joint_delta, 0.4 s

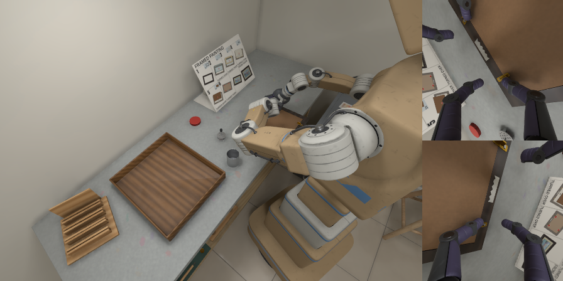R joints 34 8 -33 67 -39 -51 39, 530 -105 46, 45 28 -85, 72 44 53, 33, tips 0 -25 146, 0 24 147. L joints 51 5 -76 69 -37 -52 94, 491 22 48, 51 -17 -85, -80 27 -53, 33, tips 0 25 146, 0 -24 146. Torso joints 555. Base. Camera -63 590 872, 55 -29 -78, -54 -84 -7

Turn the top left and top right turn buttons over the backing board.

R498498509521483481513501t500500500i500500500 L497511516529477483512499t500500500 B500500500
